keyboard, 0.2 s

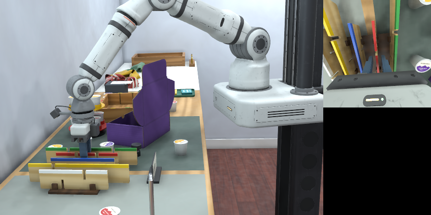R -249 464 1212, 0 100 0, 11 0 99, 24. Base. Camera 509, -1 25 97, 100 3 0

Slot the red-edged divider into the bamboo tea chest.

> x24
